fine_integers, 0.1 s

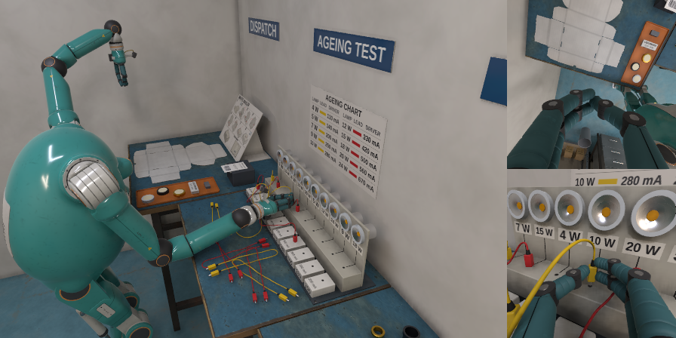R 700 -263 94, 100 8 -1, 8 -98 17, 6, tips 0 -11 145, 12 12 146, -12 12 146. L 330 511 467, 0 0 -100, 0 -100 0, 0, tips 0 6 145, 12 -3 146, -12 -3 146. Base. Camera -40 -1202 824, 47 76 -45, 84 -54 -3
69973,-26275,9420,21733,2725,21694,554,0,-1092,14459,1152,1171,14573,-1152,1174,14619,32994,51106,46659,-31415,-22,-16,0,0,577,14475,1152,-300,14644,-1151,-300,14644,0,0,0

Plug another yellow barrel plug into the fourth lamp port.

70043,-26203,9020,21734,2726,21696,0,0,-200,14044,1152,513,14327,-1152,325,14270,33008,51108,46673,-31415,-21,-17,49,0,379,14387,1152,-160,14591,-1152,-160,14591,-3,-10,0
